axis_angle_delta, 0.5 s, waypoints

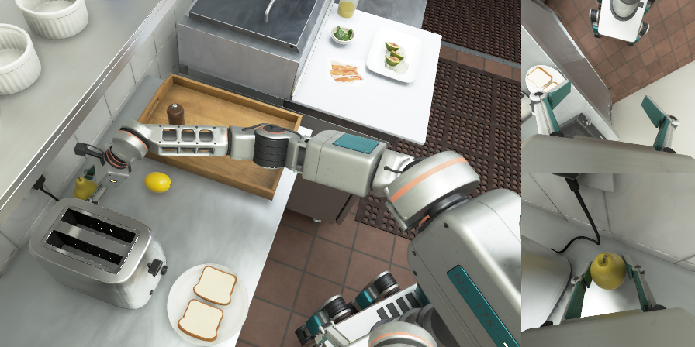R 763 -715 925, 63 -9 -77, -13 -99 0, 63. L 418 -27 1166, 0 0 -100, 0 100 0, 144. Camera 643 -72 1945, -30 -43 -85, -90 43 10

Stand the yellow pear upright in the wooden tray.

right position: -4.4 -0.7 8.2; rotation: -0.75 0.66 0.07 0.1; gripper: 6.0
left position: 0.0 0.0 0.0
